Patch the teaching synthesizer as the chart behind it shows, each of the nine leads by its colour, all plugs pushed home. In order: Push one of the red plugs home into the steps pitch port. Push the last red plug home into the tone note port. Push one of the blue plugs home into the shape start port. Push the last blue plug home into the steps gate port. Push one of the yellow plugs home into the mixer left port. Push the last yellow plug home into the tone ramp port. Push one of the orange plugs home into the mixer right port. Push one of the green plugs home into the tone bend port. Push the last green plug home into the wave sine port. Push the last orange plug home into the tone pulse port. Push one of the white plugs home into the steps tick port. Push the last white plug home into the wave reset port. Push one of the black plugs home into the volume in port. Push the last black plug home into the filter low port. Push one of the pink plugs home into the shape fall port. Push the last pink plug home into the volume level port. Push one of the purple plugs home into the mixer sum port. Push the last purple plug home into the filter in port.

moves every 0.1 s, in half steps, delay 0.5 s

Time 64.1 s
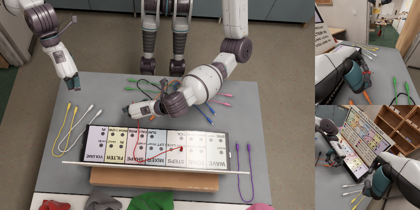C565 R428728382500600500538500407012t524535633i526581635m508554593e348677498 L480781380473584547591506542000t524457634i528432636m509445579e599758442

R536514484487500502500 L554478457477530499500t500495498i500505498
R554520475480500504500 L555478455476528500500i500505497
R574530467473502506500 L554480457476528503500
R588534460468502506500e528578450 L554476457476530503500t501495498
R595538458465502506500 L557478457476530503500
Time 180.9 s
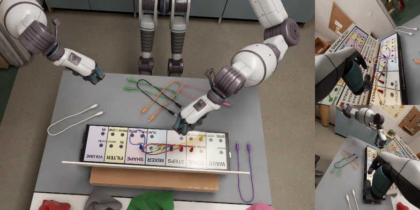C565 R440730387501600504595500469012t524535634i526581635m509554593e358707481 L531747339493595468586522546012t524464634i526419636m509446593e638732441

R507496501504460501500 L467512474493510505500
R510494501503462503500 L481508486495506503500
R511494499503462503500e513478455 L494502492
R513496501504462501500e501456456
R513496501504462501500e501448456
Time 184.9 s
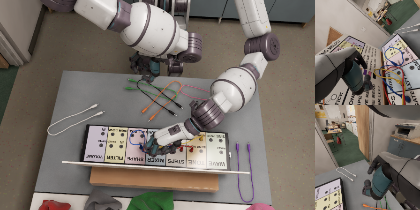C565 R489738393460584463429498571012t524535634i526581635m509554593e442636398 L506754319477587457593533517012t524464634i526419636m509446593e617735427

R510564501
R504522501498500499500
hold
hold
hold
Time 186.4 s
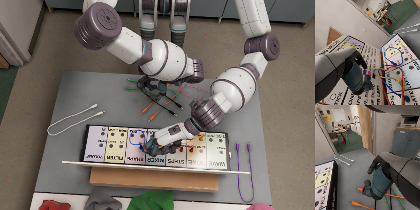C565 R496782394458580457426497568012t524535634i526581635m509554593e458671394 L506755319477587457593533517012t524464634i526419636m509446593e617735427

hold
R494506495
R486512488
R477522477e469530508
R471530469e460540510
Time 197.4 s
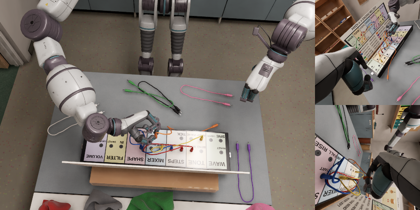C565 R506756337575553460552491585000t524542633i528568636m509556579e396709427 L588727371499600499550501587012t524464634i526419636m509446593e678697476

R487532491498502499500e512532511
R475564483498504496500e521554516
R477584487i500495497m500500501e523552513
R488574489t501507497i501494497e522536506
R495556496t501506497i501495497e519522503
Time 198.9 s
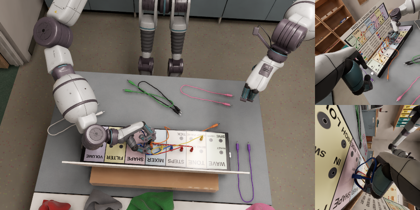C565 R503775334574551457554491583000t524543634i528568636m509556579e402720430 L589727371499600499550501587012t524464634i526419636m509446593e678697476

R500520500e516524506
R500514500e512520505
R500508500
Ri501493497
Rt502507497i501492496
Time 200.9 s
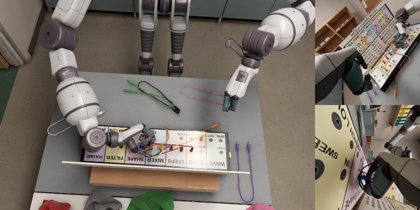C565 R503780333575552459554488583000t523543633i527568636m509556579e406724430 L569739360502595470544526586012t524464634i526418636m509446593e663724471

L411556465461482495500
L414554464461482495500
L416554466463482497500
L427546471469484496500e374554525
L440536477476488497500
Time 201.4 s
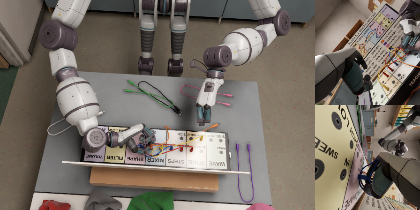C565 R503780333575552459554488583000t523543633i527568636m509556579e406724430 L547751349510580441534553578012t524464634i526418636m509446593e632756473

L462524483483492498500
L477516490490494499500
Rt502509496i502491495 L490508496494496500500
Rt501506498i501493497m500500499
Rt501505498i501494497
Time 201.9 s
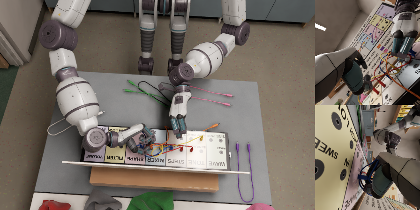C565 R502780333575552459554488583000t523543633i527568636m509556579e406724430 L527763339523559423524573564012t524464634i526418636m509446593e598773480

hold
Rt501506497i501493496
R501504498t502507497m500500501
R500506497t502509496i502491495
R498510499t502510495i502490494
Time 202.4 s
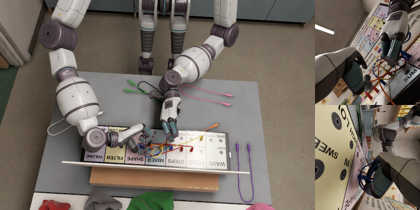C565 R503779333575552459554488583000t523543633i527568636m509556579e406724430 L522765337526554420522577560012t524464634i526418636m509446593e592775480

R498512499t502512495i502488494
R500512500t502513494i502487493
Rt503514494i503486492
Rt503515493i503485491
hold
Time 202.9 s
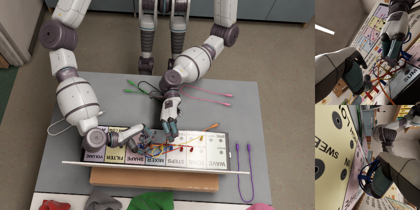C565 R503780333575552459554488583000t524543633i527568636m509556579e406725430 L522765337526554420522577560012t524464634i526418636m509446593e593775480

hold
R498504499t502511495i501490493m500499503
R498500499t501503498i499499497m500500507
R500496497t501498500i498507499m500499512
R503488497t501497500i498508499m500499510
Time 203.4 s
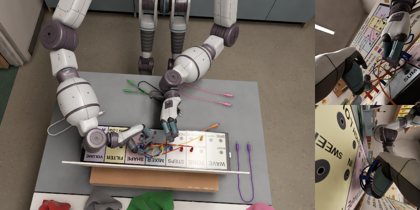C565 R502781333575552459554488583000t523543633i527568636m509556579e407725430 L522765337526554420522577560012t524464634i526418636m509446593e593775480

R505482497t501496500i498507500 L500500500
R507482498i499503500m500500502
R504490498t500498500
Ri500499500
Rt500501500
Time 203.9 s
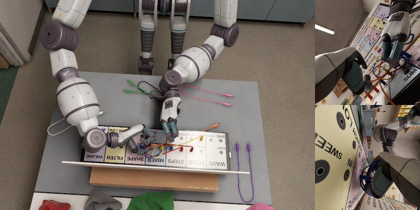C565 R503781333575552459554488583000t524544633i528570635m509555586e406725430 L522766337526554420522577560012t524464634i526418636m509446593e593775480

Rt500501500
Rt500502500i500499500
Rt500505500i501495500
hold
Rt500504500i501495500
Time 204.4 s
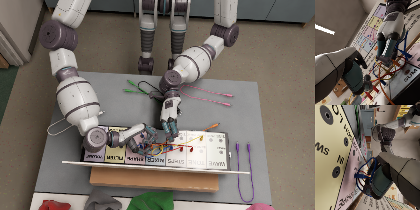C565 R504777333575552459554488583006t524539633i526576635m509554592e406724430 L522766337526554420522577560012t524464634i526418636m509446593e593775480

Rt500503500i500495500
Rt500499500i499500500
Rt500503498i500496498m500500499
Ri501496498m500500498
Rm500500497
Rt501504498
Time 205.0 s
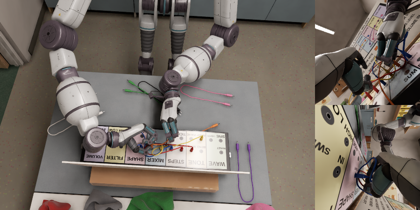C565 R504777333575552459554488583000t524545634i527570636m509554592e406724430 L522765337526554420522577560012t524464634i526418636m509446593e593775480

Rt501505498i501496498m500500498
R500502500i501495498m500500498
R500506500t501506498
R500512497t501506497i501494497
R498520496t502507497m500500499
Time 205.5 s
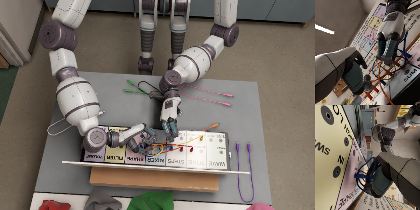C565 R504777333575552459554488583000t524545633i528569635m509554590e406724430 L522766337526554420522577560012t524464634i526418636m509446593e593775480

R498526496
R498530496t502508497i501493497m500500499
hold
hold
Rt503508496i502490496m500500498
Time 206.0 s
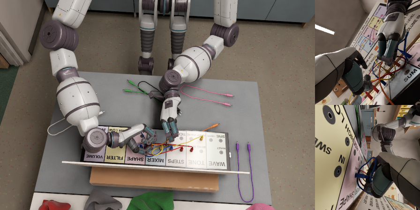C565 R503778332575552459554488583000t523545633i528569634m509554588e407724429 L522765337526554420522577560012t524464634i526418636m509446593e593775480

hold
Rt503509496
Rt503505497i501494497m500500501 L500500497502504501500
Rt502498500i499502500m500500505 L499500502505508504500
Rt502493501i499507501m499500507 L499502507508514509500
Rt502492501i499507501m499500506 L497504513509522514500
R501494498t502493501i499506501 L495502517514526518500
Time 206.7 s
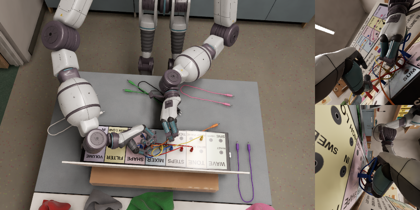C565 R503780332575552459554488583000t522546632i528570634m509554585e408725429 L522766337526554420522577560012t524464634i526418636m509446593e593775481

R500480503i499502501e492486501 L496502523517528520500e579470492
R500486506t501497501 L496504526517530520500e586464487
R500496503i500499500 L495508527517530520500e584462486
R493496505 L492514527520528520500
R485482508t500501500 L489512530520528520500
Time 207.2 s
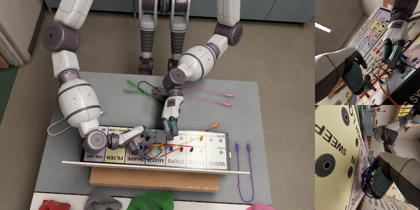C565 R503782332575553459554487583004t524541633i527576635m508554592e409726429 L521767339515559421523576561012t524464634i526418636m509446593e599774482

R477468511t500502500 L485512535520526517500
R474460517t499502500 L484514539522524514500
R474450517 L482514545523524513500
R480444514503500500500e463474512 L480516547523524513500
R496444507506504500500t500501500e473474503 L477520554526522510500
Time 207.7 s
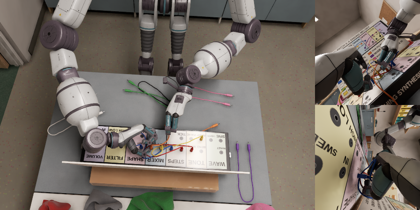C565 R502778333575552459554488583010t525536634i526578636m508554593e405724430 L518769347481571432527570566012t524464634i526418636m509446593e622763478

R515448498508508499500e487480497 L474520557527520508500
R536458492514510499500e503488487 L475520553525518508500
R554468487517514499500e516492479 L477518544522514506500
R571476480520518499500e527498476 L480514538520512504500
R579484474522522496500e537502474 L480512541519514506500
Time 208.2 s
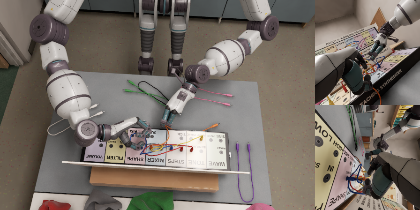C565 R496767336574553458555488583008t524538634i526578636m508554593e397720434 L512772358461578451533562571012t524464634i526418636m509446593e634755473

R586494475525522496500e545506473 L474520554524516506500
R589496474524522494500e548508473 L465524567532518506500
R590496473525522493500e551510473 L461526575536520508500
R589500474525522490500e554514475 L461528578536520508500e508462451
R588498473522522490500e555514477 L460528576534518506500e500468452
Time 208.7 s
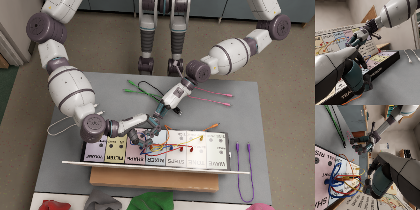C565 R509756333569559458565476572007t524539634i526578636m508554593e400716428 L505777373450583475541548578012t524464634i526418636m509446593e643745465

R585496473521522489500e555512479 L458526575534516506500
R575496478519518490500 L461526575533514502500
R561494482514516491500 L463524569527512497500
R542494486509512492500 L466520560521510494500
R525498493 L469518553517508493500
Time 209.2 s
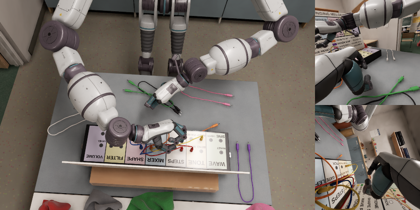C565 R533755326564565460575457550007t524539634i526578636m508554593e415718421 L495783393444582507552529581012t524464634i526418636m509446593e645737455

R510498495501504498500 L478512537511504494500
L487508523507504495500
L494504513503502497500
hold
hold
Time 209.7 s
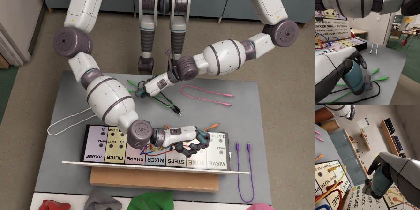C565 R549754322564566461577445532007t524539634i526578636m508554593e425720418 L485789412446578532560509579012t524464634i526418636m509446593e639738449

hold
L493506505
L485512511
L474522520501502498500
L466528526
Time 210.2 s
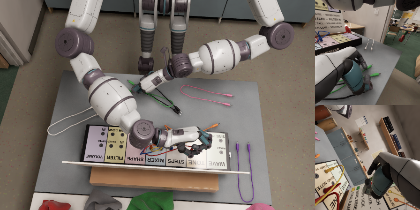C565 R550753321563566460577445531007t524539634i526578636m508554593e425720418 L483791417449578536562504579012t524464634i526418636m509446593e638739449

L468530525
L476526519500500500500
L485520514
L492520509
L496518505
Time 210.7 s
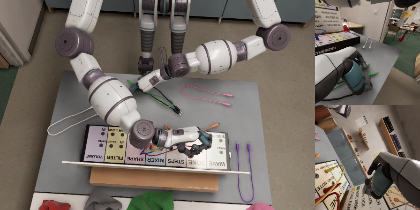C565 R550753321563566460577445531007t524539634i526578636m508554593e425721418 L479794420450578537563503578012t524464634i526418636m509446593e635741450

L499518502
L499518502i499500500
Lm500500501
hold
hold
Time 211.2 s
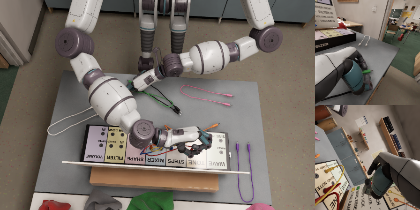C565 R550753321563566460577445531007t524539634i526578636m508554593e425720418 L474799424450578537563504578012t524464634i526419635m509446592e630747452

hold
L499514502t499497500i500503500
L497512500t499496500i500505500
hold
L497510500i501505500
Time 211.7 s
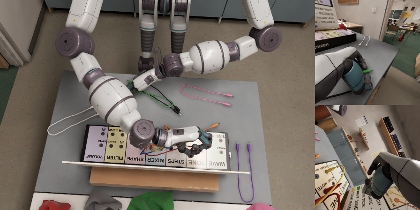C565 R550754322563566460577445531007t524539634i526578636m508554593e425721418 L474800424450579535562505578011t525464633i526420635m509446593e630748453

Li501505500
Lt499498501i501505500
Lt498497501i500505500
Lt498496501i500505500
Lt498496500i500502500
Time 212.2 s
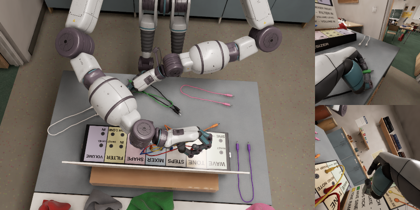C565 R550753321563566460577445531007t524539634i526578636m508554593e425721418 L474800423450579536562504578005t526461632i526424635m509446593e629748453

Lt498499500i500502499m500500499
Lt499496498i501505497m500500497
Lt499494497i501507496m500501496
L499504502m500500496
L499500502m500500496
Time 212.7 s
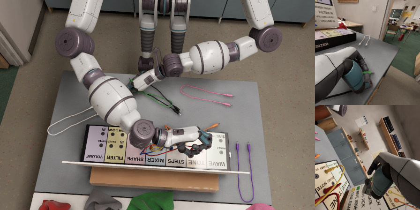C565 R550753321563566460577445531007t524539634i526578636m508554593e425721418 L474800424450579536563504578000t526458633i527431636m509446593e629748453

L497494500t499494498m500500496
L499488502m500500496
L500482500t500495498i501504498m500500496
L500480500t499497499i500503499m500500496e505490488
L500466500m500499498
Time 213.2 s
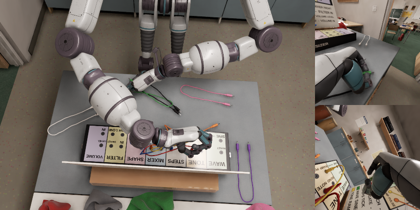C565 R550753321563566460577445531007t524539634i526578636m508554593e425721418 L474800424450579537563503578000t525458633i527432635m509446588e629748453

L500454500
L500456500t500497499
L500468503
L502484501
hold
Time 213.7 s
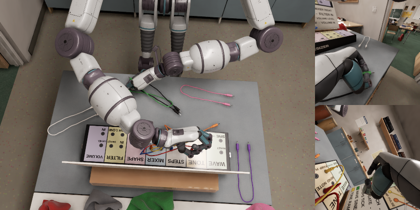C565 R550753321563566460577445531007t524539634i526578636m508554593e425721418 L474794424450578537563503578000t524458633i527432635m509446582e630746451

hold
hold
L504492495498502499500t501496498i501504498
L512480492497504497500t501495498m500499499
L523460483495508493500i501505498m500499498
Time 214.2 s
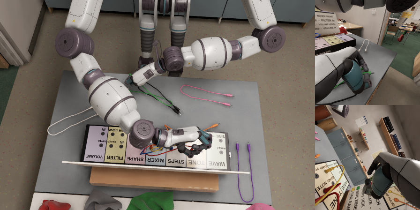C565 R550753321563566460577445531007t524539634i526578636m508554593e425721418 L474787424450578537563503578000t524458633i527432635m509445582e631745449

L533442478492512491500m500499498
L542422470488516487500t501494498
L552412466486516485500i501506497m500500499e535412443
L554406463485518487500t500492497i501507496
L556404464485520487500i501508495
L554404465483520485500t501491496i502509495
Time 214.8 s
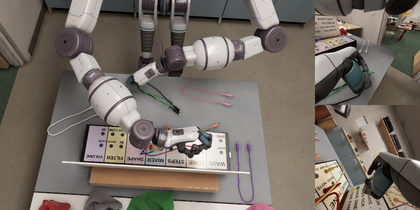C565 R550753321563566460577445531007t524539634i526578636m508554593e425721418 L477783422453580537565503576000t525458633i528432635m509445581e633741446

L554404463483518485500t501490495i502510494
L554404465484518488500
L556406467484520488500e533412484
L559406469481520488500e533414489
L562406469481518488500e535420499
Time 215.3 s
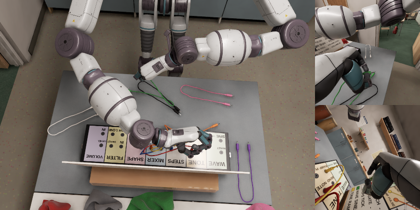C565 R550753321563566460577445531007t524539634i526578636m508554593e425721418 L491761413468590531576505565000t525457634i527432636m509444579e642719434

L566410476482518490500e539428510
L568408480481518491500e542430521
L573412484481518491500
L576414489481518491500
L579416492481518491500
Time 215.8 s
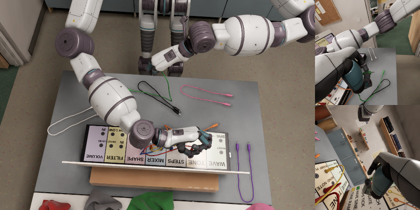C565 R550753321563566460577445532007t524539634i526578636m508554593e425720418 L506736404483597518586506551000t525457633i527432636m509444579e651697429

L580416493481518494500
L582418495481518494500
L582420498480518496500
L578424496480516496500
L572432497483516495500
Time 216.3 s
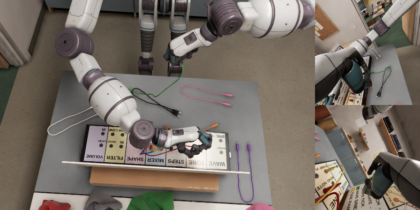C565 R550753321563566460577445531007t524539634i526578636m508554593e425721418 L525714399492600502593507535000t525457633i527432636m509444579e663680436

L562444493484514497500
L549458490486512498500e521478545
L542472486487512499500
L536480484487512499500t501492496i502509495
L531494480486512498500t500495498i501506497m500500499
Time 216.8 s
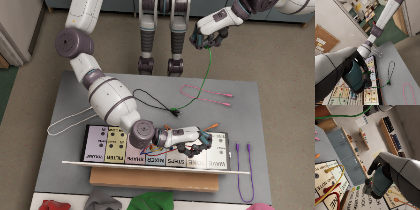C565 R550753321563566460577445531007t524539634i526578636m508554593e425721418 L549691397496598481598508517000t525457633i527432636m509444579e677667456

L524504476486512498500t500496498i501505497
L517514472486510501500
L511524470486510501500
L505534467486510501500
L500544463486510501500
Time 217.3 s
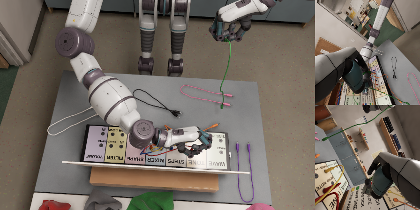C565 R550753321563566460577445531007t524539634i526578636m508554593e425720418 L560682394494595470600508506000t525457633i527432636m509444579e681664465

L494560455483512501500
L489574445482514503500t500495498i501506497
L488586438480516504500
L486590434478516504500t500494497e489532479
L486592434478516504500t500493497i501507496
